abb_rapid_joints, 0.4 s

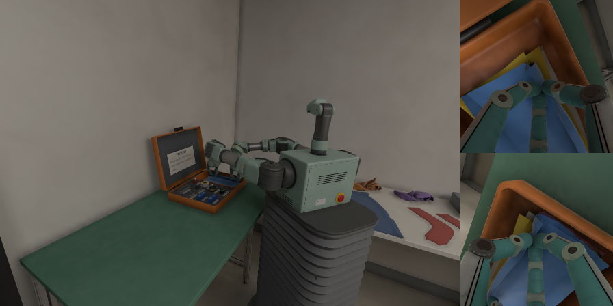R joints 93 -12 -102 53 -120 98 85, 580 110 46, 16 -8 -98, -64 75 -16, 0, tips 0 -14 145, 6 1 147, -4 1 147. L joints 94 23 -109 51 -101 75 -42, 718 227 46, 28 -6 -96, 63 -74 23, 2, tips 0 16 144, 4 1 147, -6 1 147. Torso joints 329. Base. Camera -607 678 622, 88 -38 -28, -39 -92 4
T_ROB_R: MoveAbsJ [93.2,-12.5,-102.1,52.9,-120.2,98.3,84.9], vmax, fine, tool0;
T_ROB_R: g_MoveTo 0.4;
T_ROB_R: Set_thumb [0.0,-14.4,144.8];
T_ROB_R: Set_index [6.2,0.5,147.1];
T_ROB_R: Set_middle [-3.9,0.9,146.5];
T_ROB_L: MoveAbsJ [94.4,23.1,-108.8,50.9,-101.0,74.5,-41.9], vmax, fine, tool0;
T_ROB_L: g_MoveTo 1.7;
T_ROB_L: Set_thumb [0.0,16.2,144.3];
T_ROB_L: Set_index [4.2,1.2,146.7];
T_ROB_L: Set_middle [-5.8,1.2,146.8];
Set_torso [328.9];
Set_base [0.0,0.0,0.0];

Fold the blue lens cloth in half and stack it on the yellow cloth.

T_ROB_R: MoveAbsJ [93.1,-12.8,-101.9,52.9,-120.2,98.3,85.4], vmax, fine, tool0;
T_ROB_R: g_MoveTo 10.1;
T_ROB_R: Set_thumb [0.0,-3.3,139.5];
T_ROB_R: Set_index [-15.4,-9.1,132.3];
T_ROB_R: Set_middle [15.9,-8.9,132.2];
T_ROB_L: MoveAbsJ [94.5,23.4,-108.9,51.4,-101.1,74.5,-41.8], vmax, fine, tool0;
T_ROB_L: g_MoveTo 14.3;
T_ROB_L: Set_thumb [0.0,6.5,139.4];
T_ROB_L: Set_index [-16.9,10.1,131.2];
T_ROB_L: Set_middle [16.3,9.5,132.0];
Set_base [0.1,-0.2,0.0];
